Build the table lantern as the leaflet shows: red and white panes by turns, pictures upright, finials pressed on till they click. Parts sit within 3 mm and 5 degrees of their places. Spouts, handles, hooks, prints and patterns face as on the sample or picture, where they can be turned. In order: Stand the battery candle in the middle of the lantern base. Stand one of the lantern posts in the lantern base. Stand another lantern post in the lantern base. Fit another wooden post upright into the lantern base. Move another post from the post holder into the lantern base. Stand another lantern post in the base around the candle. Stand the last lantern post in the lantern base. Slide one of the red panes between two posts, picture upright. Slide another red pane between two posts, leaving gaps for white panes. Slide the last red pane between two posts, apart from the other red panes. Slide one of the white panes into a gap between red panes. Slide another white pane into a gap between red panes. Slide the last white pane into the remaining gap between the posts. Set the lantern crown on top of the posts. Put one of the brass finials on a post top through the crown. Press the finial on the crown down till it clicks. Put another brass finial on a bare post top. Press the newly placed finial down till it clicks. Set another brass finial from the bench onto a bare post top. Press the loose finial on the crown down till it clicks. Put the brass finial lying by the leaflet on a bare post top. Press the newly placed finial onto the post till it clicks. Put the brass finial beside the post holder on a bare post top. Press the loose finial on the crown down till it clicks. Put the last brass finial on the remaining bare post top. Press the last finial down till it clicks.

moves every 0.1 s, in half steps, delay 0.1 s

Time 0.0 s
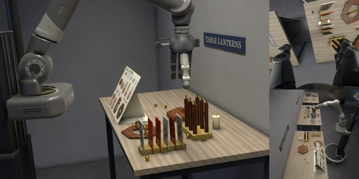C514 R542575577500600500502500600152t500408676i530590678m500590678r470590678e449471583

hold
Ri500503499r500503499
Ri500513494r500513494
Ri500520490r500520490
Ri500527483r500527483
Ri500521485r500521485
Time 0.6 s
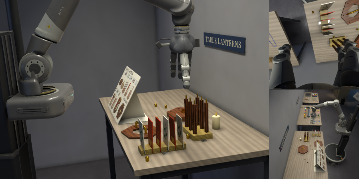C514 R542575577500600500502500600152t500407676i530610668m500590678r470610668e449471583

Ri500513489r500513489
Ri500507494r500507494
hold
hold
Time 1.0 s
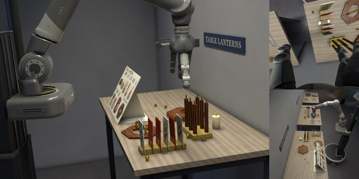C514 R542575577500600500502500600152t500407676i530625657m500590678r470625657e449471583

B500500502
B500500507
B501500514
B501500522
B501500529
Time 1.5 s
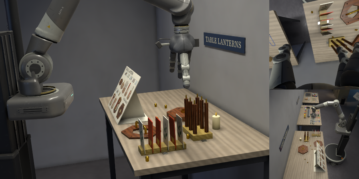C514 R542575581500600500499500600152t500407676i530625657m500590678r470625657e449471586

R499500502 B502500535
B502500541
R501500503 B502500547
B502500552
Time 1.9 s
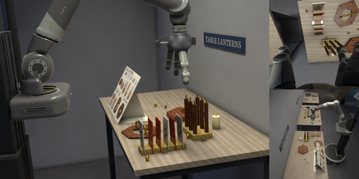C514 R541575599500600500488500599152t500407676i530625657m500590678r470625657e449471594

B503500557
B503500563
R500500500 B503500568
B503500571
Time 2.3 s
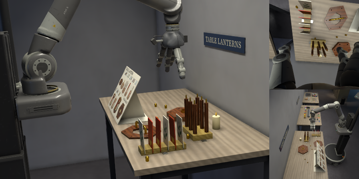C514 R536575628500600500470500595152t500407676i530625657m500590678r470625657e446471606

B504500574
R500500500 B504500577
B504500580
R499500501 B503500582
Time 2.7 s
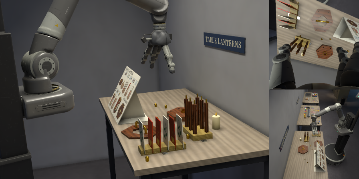C514 R522575661500600500449500586152t500407676i530625657m500590678r470625657e439471620

B503500583
B504500583
B504500583
B504500583
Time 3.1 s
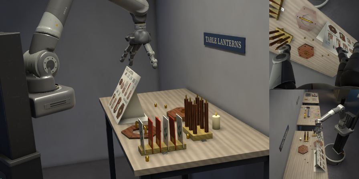C514 R497575693500600500429500570152t500407676i530625657m500590678r470625657e428471632

B504500582
B504500580
B504500577
B504500574
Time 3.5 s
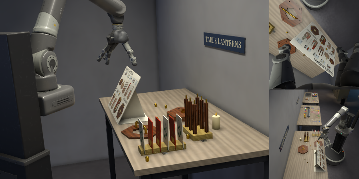C514 R467575718500600500414500551152t500407676i530625657m500590678r470625657e415471641

B503500571
B503500566
B503500562
R502500498 B503500556
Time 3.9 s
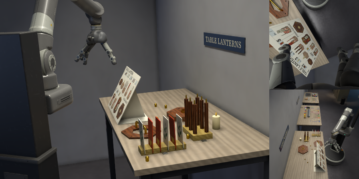C514 R437575732500600500405500531152t500407676i530625657m500590678r470625657e402471646

B503500551
B502500546
B502500540
B502500533
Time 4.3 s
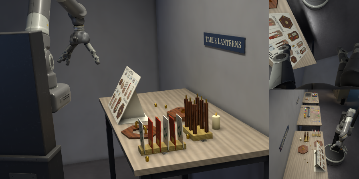C514 R414575738500600500401500516152t500407676i530625657m500590678r470625657e393471648

R502500500 B501500526
R504500501 B501500519
B501500512
B501500506
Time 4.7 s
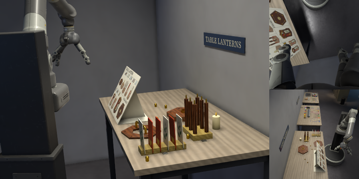C514 R403575740500600500400500509152t500407676i530625657m500590678r470625657e389471649

R502500500 B505500501
B516500499
B529500500
B541500501
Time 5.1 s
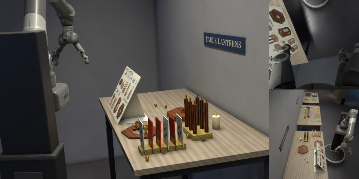C514 R403574744500600500400500509152t500407676i530625657m500590678r470625657e390471655

B550500501
B558500501
B561500501
B561500501
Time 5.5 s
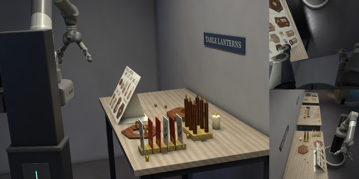C514 R405575767500600500400500509152t500407676i530625657m500590678r470625657e392471679

B558500501
B553500500
B545500500
B534500500
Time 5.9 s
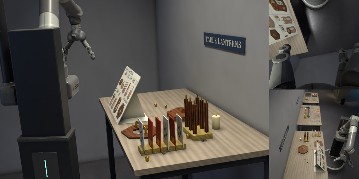C514 R407575792500600500400500509152t500407676i530625657m500590678r470625657e394471703

B522500500
hold
B501500495
B500500485
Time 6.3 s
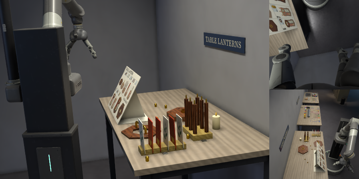C514 R407575800500600499400500508152t500407676i530625657m500590678r470625657e395471708

B502500474
B503500464
R504500501 B503500456
B504500449
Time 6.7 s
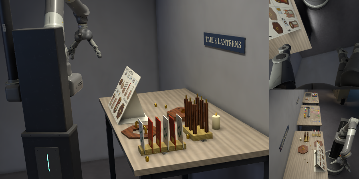C514 R420575800500600500401500517152t500407676i530625657m500590678r470625657e401471709

R502500498 B504500442
B505500435
B505500429
R502498498 B506500425
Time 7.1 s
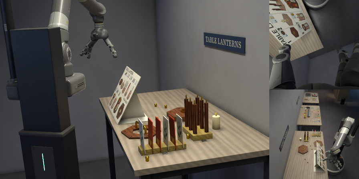C514 R450575794500600500406500535152t500407676i530625657m500590678r470625657e415471709

B506500423
B506500421
B506500420
B506500421
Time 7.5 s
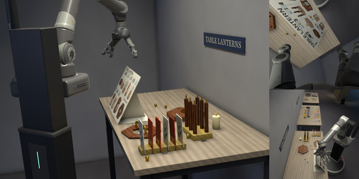C514 R485575780500600500417500556152t500407676i530625657m500590678r470625657e431471705

B506500424
B505500427
B505500431
B505500437
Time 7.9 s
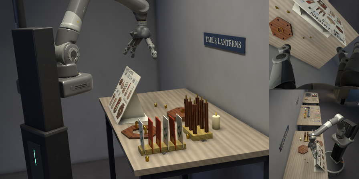C514 R514575758500600500432500574152t500407676i530625657m500590678r470625657e444471698

B505500444
R498500501 B504500452
R498500501 B503500460
B502500469
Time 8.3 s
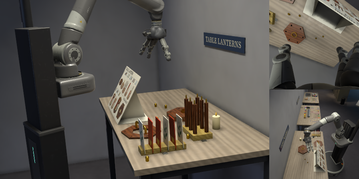C514 R532575739500600500445500584152t500407676i530625657m500590678r470625657e452471692

R498500501 B502500479
B501500489
R498500504
hold
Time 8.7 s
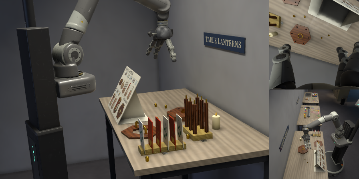C514 R537575732500600500450500587152t500407676i530625657m500590678r470625657e454471690

hold
hold
hold
hold
R502490496t500508500m500492500
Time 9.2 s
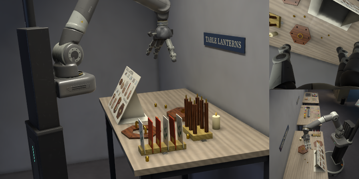C514 R536575733500600500450500587152t500407676i530625657m500590678r470625657e454471691

R508482491500504500500t500512500m500488500
R521484472500512500500t500511500m500489500
R534496453500518500500t500509499m500490499
R546516434500524500500t500507499m500489499
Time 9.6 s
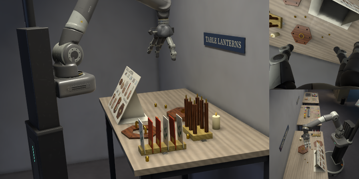C514 R539572729500600500455500589135t500419677i530625657m500577679r470625657e455471689

R554532422500530500500t500507500m500489500
R557542419500532500500t500506500m500488500
R559542418500532500500t500507500m500488500
R556542418500530500500t500508500m500488500
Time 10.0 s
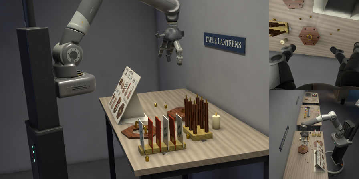C514 R551579712499600500476500597112t500427676i530625657m500563678r470625657e464475687

R556544418500530497500t500508499m500488500
R557544419500530497500t500509499m500488500
R557542419500532500500t500509500m500488500e550538494
R559542418500532500500t500509500m500495500
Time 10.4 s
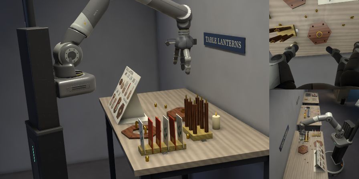C514 R564589694499600500500500600088t500437676i530625657m500548678r470625657e475482685

R557544419499530498500t500510500m500495500
R556544418500530497500t500510500
R557546419500530497500t500510500
R556550421499530498500t500502500m500496500
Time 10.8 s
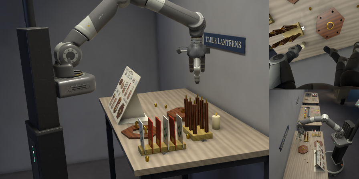C514 R577598676499600500524500597071t500447676i530625657m500542678r470625657e488493680

R553556426499528498500t500508499i500495504m500485497r500495504
R549564432500526497500t500505500i500500501m500501500r500500501
R543572440500524497500t500505500m500505501
R532574457500518497500t500503500
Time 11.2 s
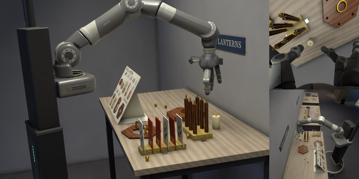C514 R588612660499600500544500590059t500454676i530623658m500536677r470623658e499508674

R519570473499510498500m500503500e526550491
R508552491t500501500e516534500
R502532499e507516502
R500512503e503504503
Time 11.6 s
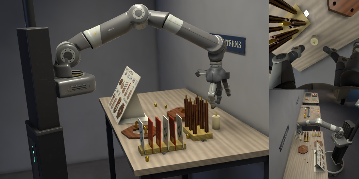C514 R592625655499600500550501587062t500456676i530624657m500541678r470624657e503516672

R498504501502500499500
hold
hold
hold
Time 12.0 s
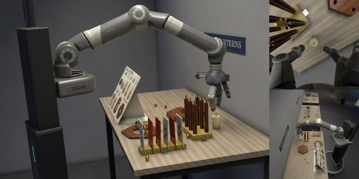C514 R592626655500600500550500587062t500456676i530624657m500542678r470624657e503516672

hold
hold
R502510499
R502522499
R502538499
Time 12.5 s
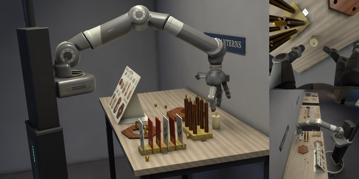C514 R592629655500600500550500587062t500456676i530624657m500542678r470624657e504518672

R503548497
R502554499
R500552500
R498540501
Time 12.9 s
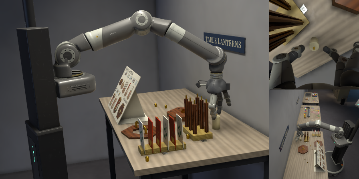C514 R592640654500600500550500587062t500456676i530624657m500542678r470624657e507525671

R500524500
R500512500
hold
hold
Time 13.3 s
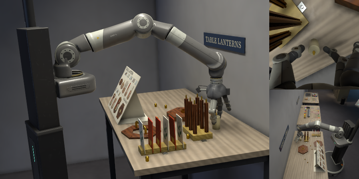C514 R592643655500600500550500587062t500456676i530624657m500542678r470624657e507527671

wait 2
Rt500504500m500496500
Rt500505500m500495500
Rt500505500m500495500
Rt500505500m500495500
Rt500505500m500495500
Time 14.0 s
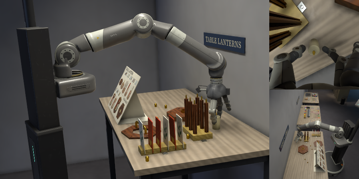C514 R592643654500600500550500587053t500460676i530624657m500537678r470624657e507526671

Rt500505500m500495500
Rt500505500m500495500
Rt500505500m500495500
Rt500505500m500495500
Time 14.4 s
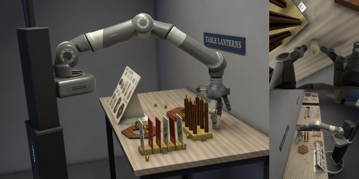C514 R592643654500600500550500587042t500466676i530624657m500531678r470624657e507526671

Rt500505500m500495500
Rt500505500m500495500
Rt500502499m500496499
Rt500507498i500496504m500488496r500496504
Rt500512496i500493506m500480493r500493506
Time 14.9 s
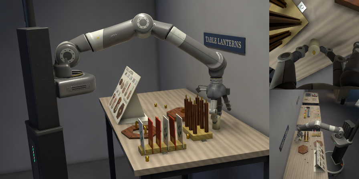C514 R592643654500600500550500587034t500470676i530624658m500527678r470624658e507526671

R500498500t500514495i500493506m500479492r500493506
R500488500t500515495i500492506m500479492r500492506
R500474500i500492506r500492506
R500452500t500514496i500492506r500492506
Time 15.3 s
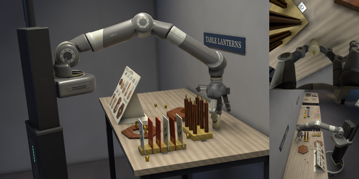C514 R592641654500600500550500587032t500471675i530614666m500526677r470614666e507525671

R498434501i500492505r500492505
R498422501i500492505r500492505
R500420503e484462509
R500418503i500494503r500494503
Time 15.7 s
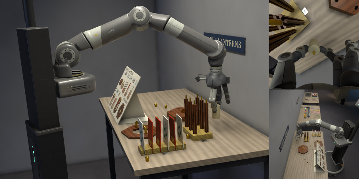C514 R592625655500600500550500587032t500471675i530605672m500526677r470605672e503516672

R500416506
R500412506i500496502r500496502
R499412508i500495502r500495502
R497424515
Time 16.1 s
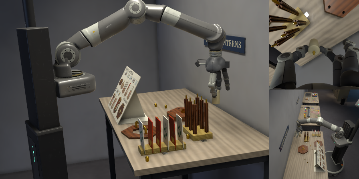C514 R592606656501600500550499587032t500471675i530599675m500526677r470599675e499507672

R495442522
R496474532i500498501r500498501
R495502544
R489522564
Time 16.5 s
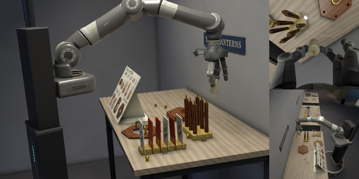C514 R591599663500600500550500587032t500471675i530595676m500526677r470595676e496504675

R481532582
R470536591e481496555
R464538594
R457540592
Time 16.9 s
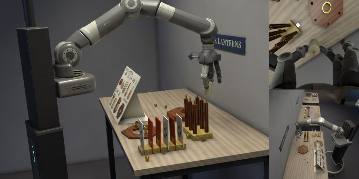C514 R585607682500600500550500587032t500471675i530595676m500526677r470595676e493503686

R450540590
R444540585
R437538580502500499500
R435538571
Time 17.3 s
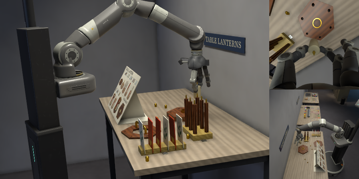C514 R573616701501600500550500586032t500471675i530595676m500526677r470595676e486499696

R435538563
R451548544e483502533
R470556526e500518524
R488548510e508520512
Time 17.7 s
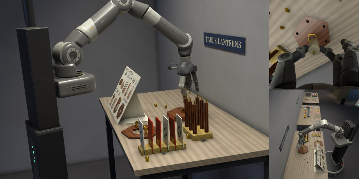C514 R562626711501600500550499586032t500471675i530595676m500526677r470595676e482499703

R497530503e508514503
R500514500e506508500
Re503502500
R502498499
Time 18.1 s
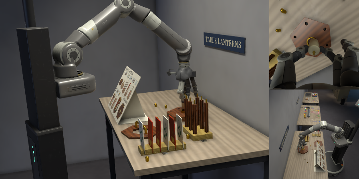C514 R562631712500600501550499586032t500471675i530595676m500526677r470595676e484502704

hold
hold
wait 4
R498504494501500502500
R498508488
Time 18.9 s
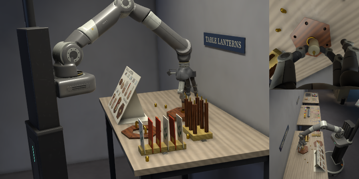C514 R562631712500600501550499587032t500471675i530595676m500526677r470595676e484501703

R498512486
R497512490
R498512494
R499512498500500503500
